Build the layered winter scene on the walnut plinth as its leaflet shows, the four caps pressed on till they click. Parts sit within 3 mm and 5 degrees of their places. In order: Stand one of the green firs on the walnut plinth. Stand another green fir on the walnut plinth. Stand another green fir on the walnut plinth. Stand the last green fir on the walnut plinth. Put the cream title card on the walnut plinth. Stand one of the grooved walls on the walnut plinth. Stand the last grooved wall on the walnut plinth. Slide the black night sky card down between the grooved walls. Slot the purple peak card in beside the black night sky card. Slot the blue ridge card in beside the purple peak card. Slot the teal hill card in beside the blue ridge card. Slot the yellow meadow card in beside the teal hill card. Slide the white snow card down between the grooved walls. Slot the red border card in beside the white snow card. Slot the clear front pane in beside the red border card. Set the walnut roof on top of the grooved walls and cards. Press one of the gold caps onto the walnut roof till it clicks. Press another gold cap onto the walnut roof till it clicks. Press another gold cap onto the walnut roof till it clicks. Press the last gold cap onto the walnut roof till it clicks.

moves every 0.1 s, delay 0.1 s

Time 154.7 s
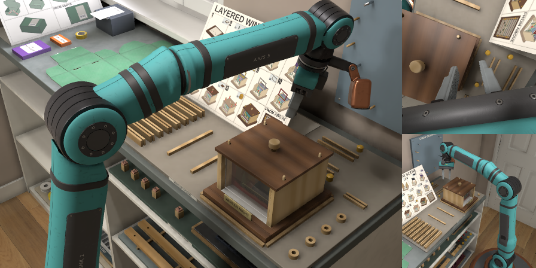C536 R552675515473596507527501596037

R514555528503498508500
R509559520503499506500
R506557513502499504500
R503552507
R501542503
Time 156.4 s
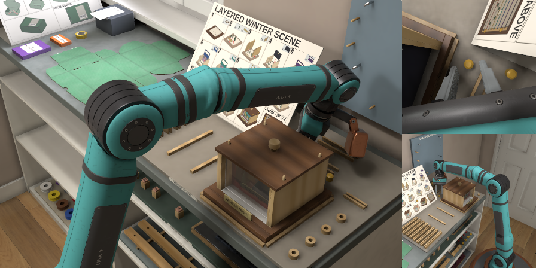C536 R556712525464593509525500597037

R496508500
hold
hold
R499499499500500500463
hold
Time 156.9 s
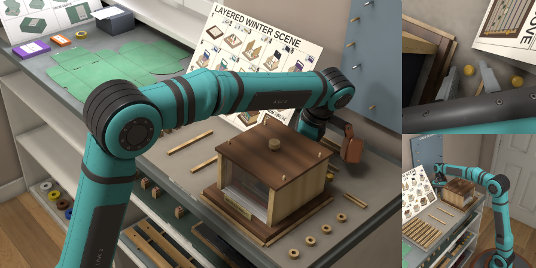C536 R554715525464593509525500597037

hold
hold
R500498499
R502493499
R505485498
R509471496
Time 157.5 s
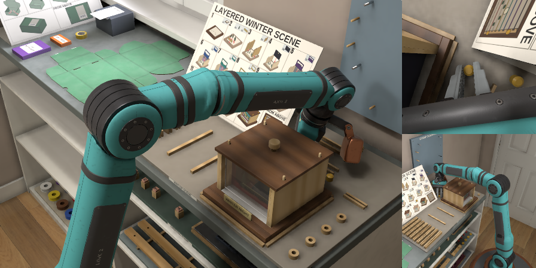C536 R555714525464593509525500597016

R513458494
R514445491
R512438488
R504434483
R494435478
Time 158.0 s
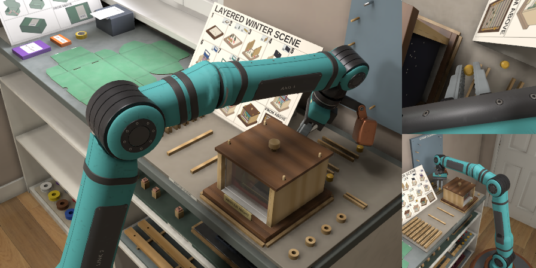C536 R560697522464593509525500597016

R478443473
R464453469
R451466467
R444476466
R440483466
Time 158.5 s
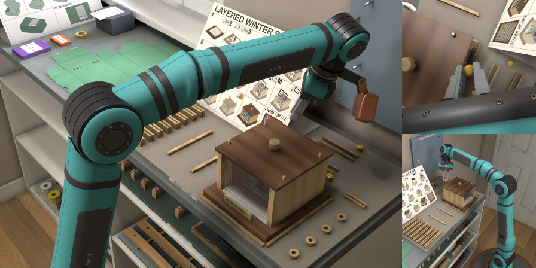C536 R548673510464593510525499597016

R440486466
R440489467
R442493468
R449502472
R460512478
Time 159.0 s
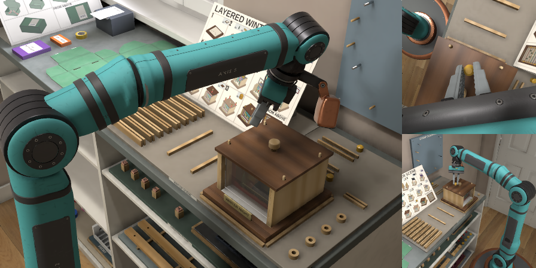C536 R522669496464593510525499597016

R476518486
R488517493
R496511497
R498505499
hold
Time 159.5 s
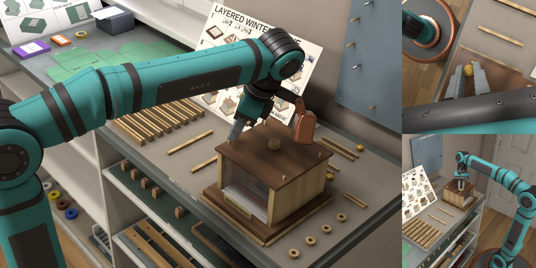C536 R514675491464593509525500597016

hold
hold
R499499500
R497499502
R496500504
R495501505
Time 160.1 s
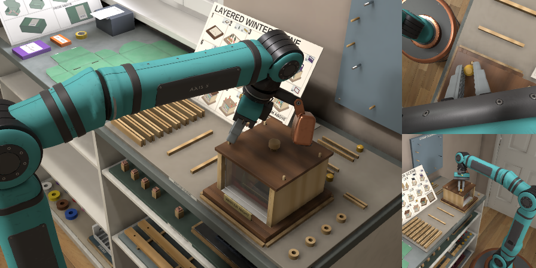C536 R514675492464593509525500597016

R495502504
R495503504
R496504502
R498505501
R499505500
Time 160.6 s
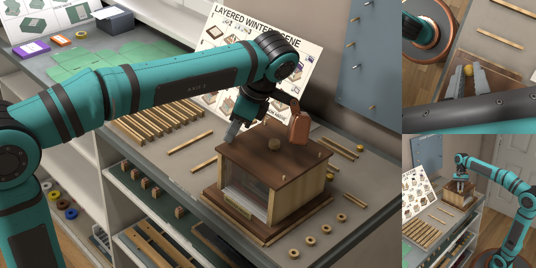C536 R512677493464593509525500597016

R499504500
hold
R499500499
hold
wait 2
R500501500
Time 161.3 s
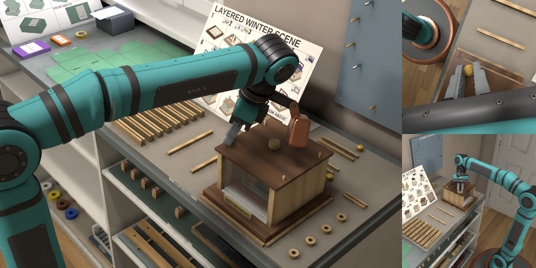C536 R512678493464593509525500597016

R500503500
R499505500
R499504499
R499504499
hold
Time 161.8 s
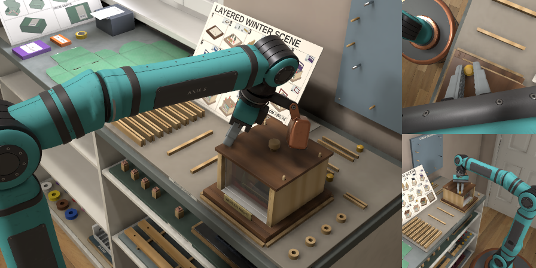C536 R512679493464593510525500597016

R499501500
R499498500
hold
hold
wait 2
R499498499500500500511
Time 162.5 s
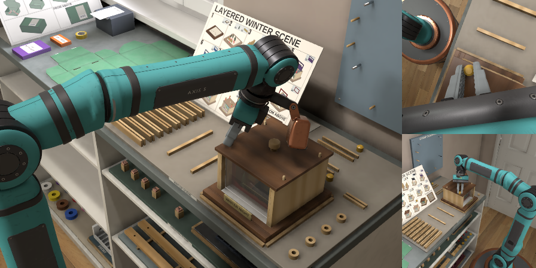C536 R512679493464593509525500597016

hold
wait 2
R500498500
R500492500
R502486500500501500500
R509480501499505499500
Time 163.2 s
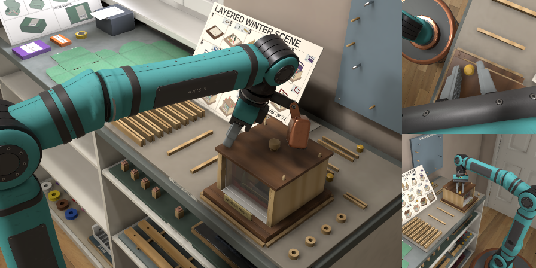C536 R512679493464593509525500597027

R519479502497510498510
R531482504495516497500
R539487505494519496500
R543493506493521496500
R544496506493522496500
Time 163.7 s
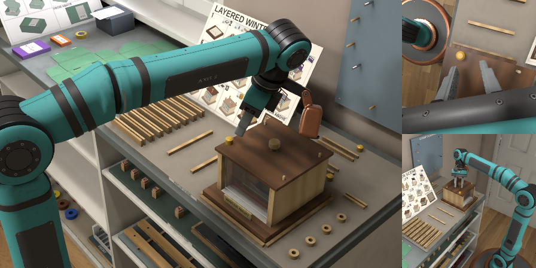C536 R524671495470595510543504590037

R545497506493522496500
R545497506493522496500
R545498506493522496500
R545498505493522496500
R545498505493522495500
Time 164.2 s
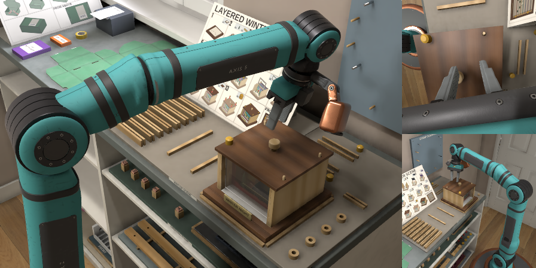C536 R542670498477597509568510573037

R545498505493522495500
R544498506493522495500
R544500505493522496500
R543508505493521496500
R541520504493520496500
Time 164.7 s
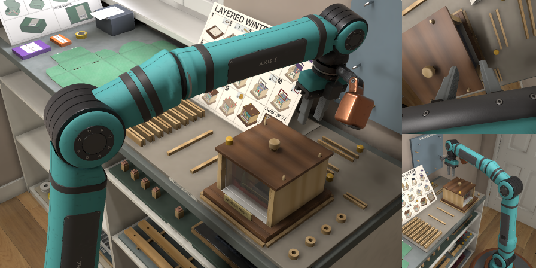C536 R563670500486599504590511542037

R535537504495517496500
R528551503496514497500
R519560502497509498500
R512563501498506499500
R505557500499503499500
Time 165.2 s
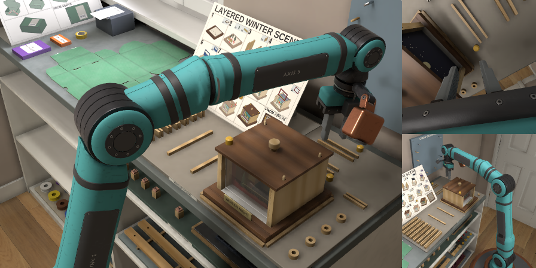C536 R576686502490600499597510521037

R502549500
R500536499500501499500
R499524499
R499512499
hold
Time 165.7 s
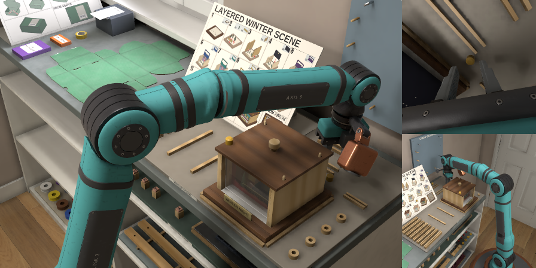C536 R578706502491600499598509518037

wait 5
R500498500
hold
hold
hold
R499502499
R499507499
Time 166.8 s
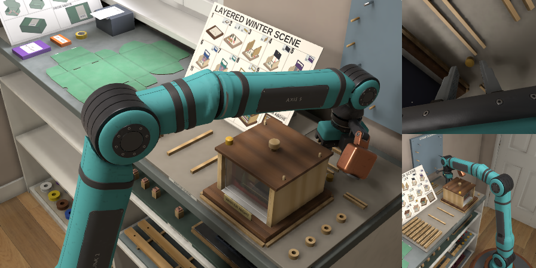C536 R578708502491600499598509518037

R499513499
R498517499
R498516499
R498512499
R499506499
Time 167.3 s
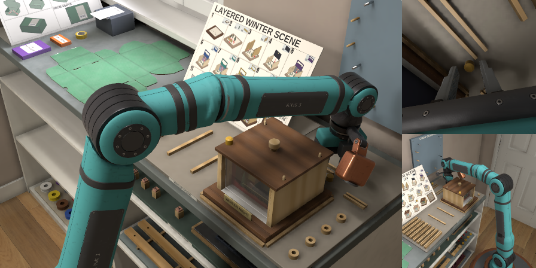C536 R578713502491600499598509518037

hold
hold
R499499500500500500462
hold
hold
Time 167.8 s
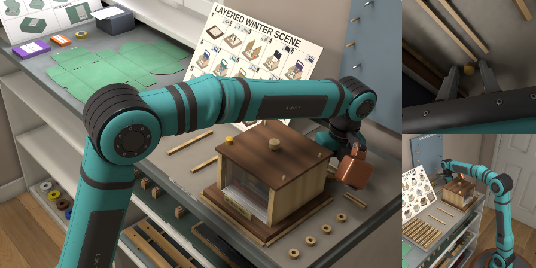C536 R578715502491600499598509518017

hold
R499497499
R499491499
R499483499
R499467499
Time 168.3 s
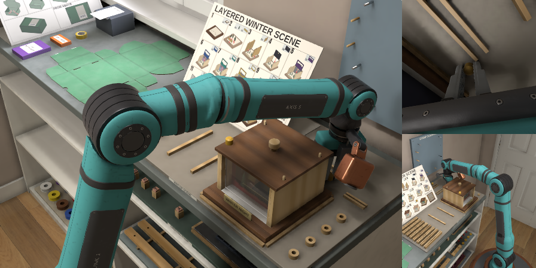C536 R578713502491600499598509518017

R498453498
R496440496
R494434494
R490431489
R485433484
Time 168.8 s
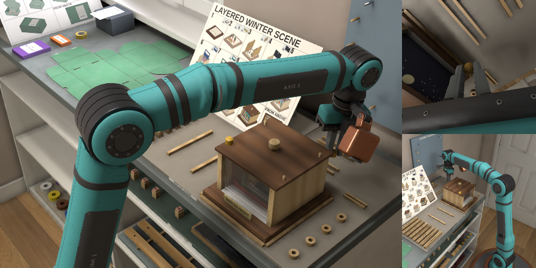C536 R576692500492600499598509518017

R477439474
R469449466
R462467457
R456483451
R454496448
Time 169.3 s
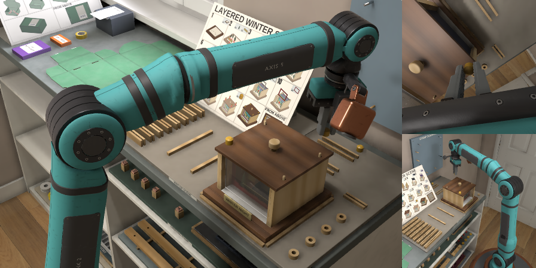C536 R563670485492600499598508518017

R453501447
R454504449
R456505452
R463506459
R471506468
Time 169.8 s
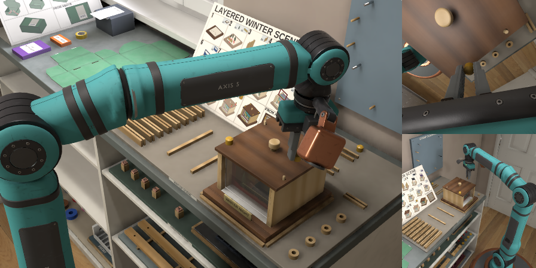C536 R544672464492600499598508518017

R482509480
R490510490
R496507496
R499503499
hold
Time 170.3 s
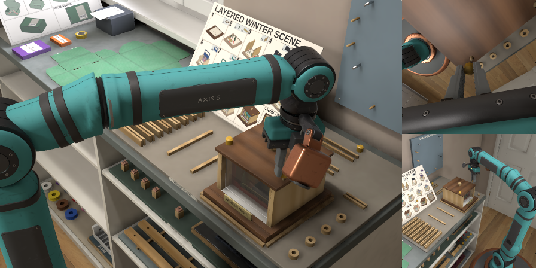C536 R540675459491600499598509518017

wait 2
R499499501
R500500503
R500501505
R500503505
R500504504
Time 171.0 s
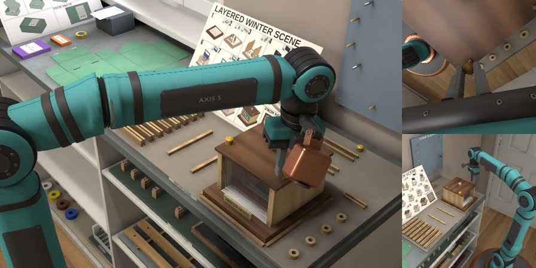C536 R540676460491600499598509518017

R499505503
R499505502
R499505501
hold
R499502499
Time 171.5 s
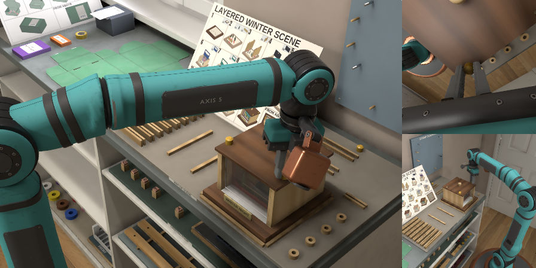C536 R540679461491600499598509518017

hold
hold
hold
R499501500
R499503500
R499504500
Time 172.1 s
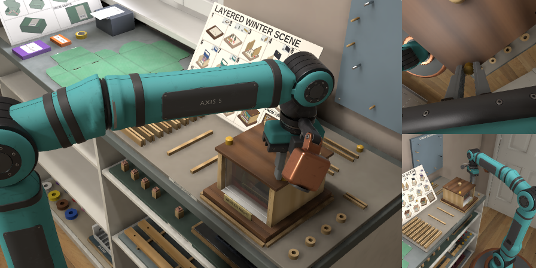C536 R540679461491600499598509518017

R499504499
hold
hold
R499501500
R499499500
hold
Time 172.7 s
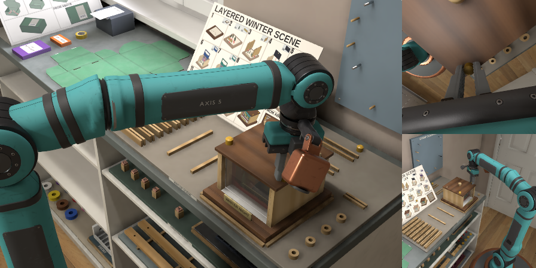C536 R540680461492600499598508518017

hold
R499499499500500500511
hold
hold
hold
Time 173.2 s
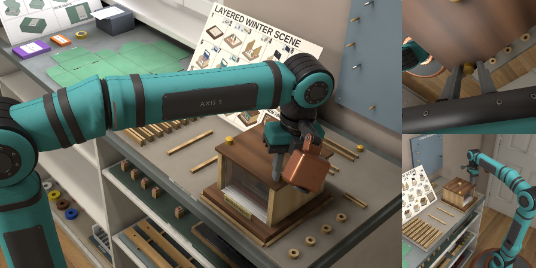C536 R540680461491600499598509518028

R499497500
R499492501
R501486502500501500500
R508482511502504499500
R517482521503508498510
R529487535505514497500
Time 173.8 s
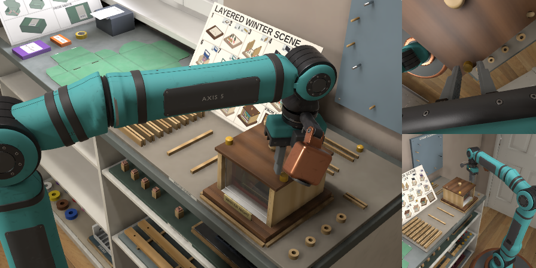C536 R542675463492600500598508516028

R538494545507518496500
R544499551508520496500
R546502553508521496500
R546504553508521495500
R546505553508521495500
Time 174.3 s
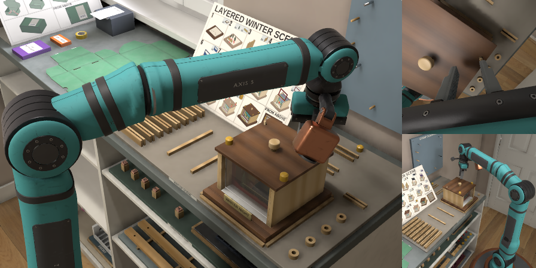C536 R561674485500599511599502486038

R545505553509521495500
R546504553509521495500
R546504553509521495500
R547504552509521495500
R547505552509521495500
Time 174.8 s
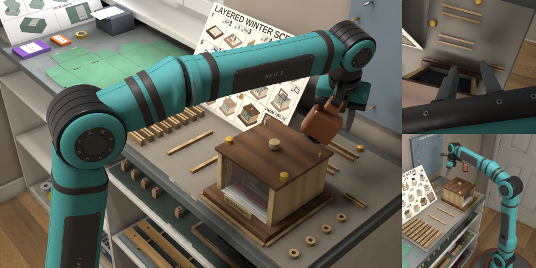C536 R579676505510597520591499459038

R546507551508521495500
R544510549508520495500
R540514544507518495500
R529521532506513496500
R518528520504508497500
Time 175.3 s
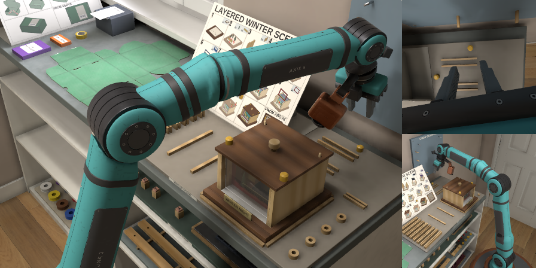C536 R600682528524594526574500432038

R508538509
R503547503
R500550500
R499546499
R499535499
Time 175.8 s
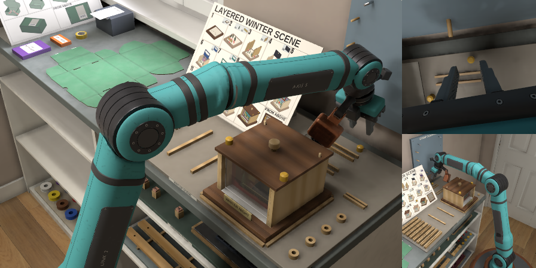C536 R602701530526593527572500430038

R499524499
R499512499
R499504499
hold
hold
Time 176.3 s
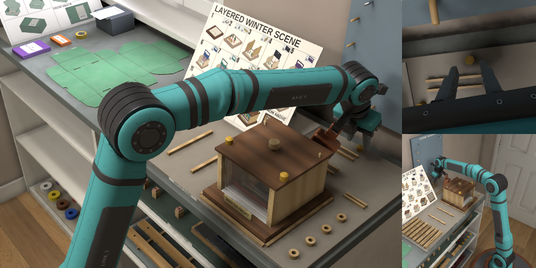C536 R602708530526593527572500430038

R501502501
R503506502
R506512504
R507515505
R506514505
R503511504
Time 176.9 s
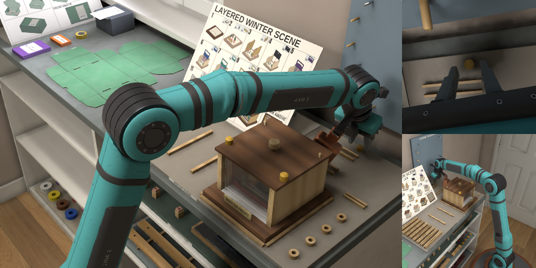C536 R604711531526593527572500430038

R501506502
hold
hold
R500499499500500500462
hold
